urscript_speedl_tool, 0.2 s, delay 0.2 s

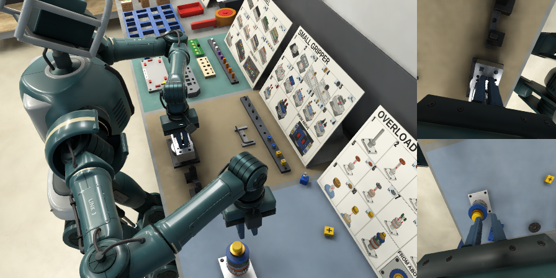R 36 763 483, 0 100 0, 96 0 27, 20. L -144 859 879, -1 100 1, -96 0 -28, 7. Base. Camera 938, -5 69 72, 100 7 0

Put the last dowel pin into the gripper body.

speedl(in_tool([-0.173, 0.014, 0.017, 0.00, -0.01, 0.45]), a=5) # right
rq_move(103) # right
speedl(in_tool([-0.003, 0.001, -0.047, 0.00, 0.00, 0.00]), a=5) # left
rq_move(205) # left
set_base([0.000, 0.000, 0.00])
